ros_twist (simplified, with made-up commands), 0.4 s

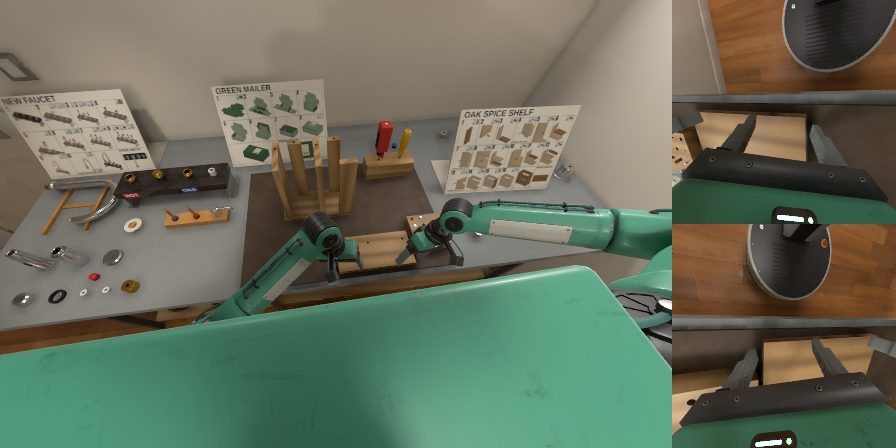R 364 -285 47, -9 33 -94, -22 91 34, 80. L 368 -84 51, -10 -32 -94, 26 91 -33, 80. Base. Head -9 58. Camera 122 -13 706, 52 -8 -85, -15 -99 0

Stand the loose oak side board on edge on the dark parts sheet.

right_twist: {linear: {x: 0.000, y: 0.059, z: -0.007}, angular: {x: 0.00, y: -0.02, z: 0.00}}
right_gripper: {position: 0.080}
left_twist: {linear: {x: 0.000, y: 0.026, z: -0.008}, angular: {x: 0.00, y: 0.00, z: 0.00}}
left_gripper: {position: 0.080}
cmd_vel: {linear: {x: 0.000, y: 0.000}, angular: {z: 0.000}}
head: {pan: 0.00, tilt: 0.00}
